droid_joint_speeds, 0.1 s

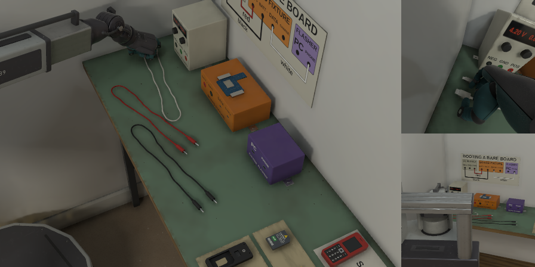R joints -8 75 126 -10 -39 49, 753 105 855, 9 32 -94, 88 -47 -8, 10, tips 17 27 104, 18 68 105, 6 37 87, -9 31 78, -18 32 70. Torso joints 702. Camera -9 -1044 1994, 44 50 -75, 74 -67 -1

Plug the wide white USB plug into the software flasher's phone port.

[0.00, -0.04, 0.010, -0.01, 0.04, 0.01, 0.89, 0.000, 0.000, 0.000, 0.000, 0.000, 0.000, 0.000, 0.000, 0.000, 0.000, 0.000, 0.000, 0.000, 0.000, 0.000, 0.000]
